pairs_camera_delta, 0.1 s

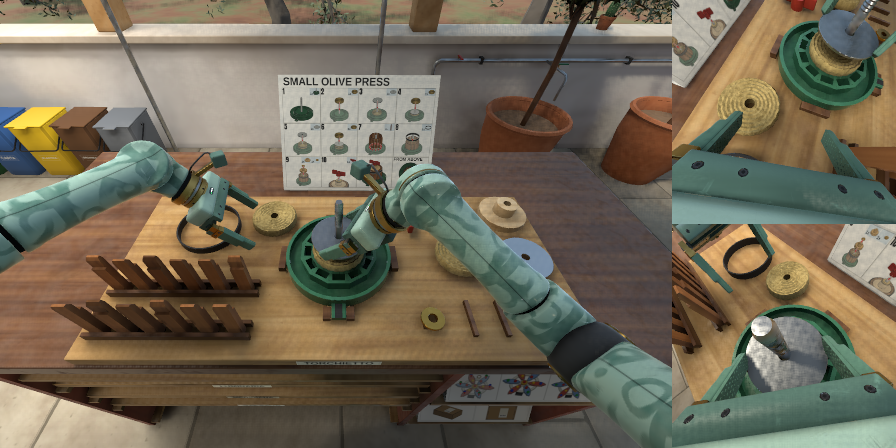R 9 20 562, -57 28 77, 47 -65 59, 101. L -187 -3 618, 64 45 63, 14 74 -66, 110. Base. Head 0 48. Camera 553, 0 -67 -74

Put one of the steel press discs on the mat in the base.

R: position x=+1 y=+16 z=+17 rotation rx=-0.1 ry=+0.1 rz=-0.1 grip=-10 | L: position x=+0 y=+0 z=+0 | base forward=+0 left=+0 turn_left=+0.0
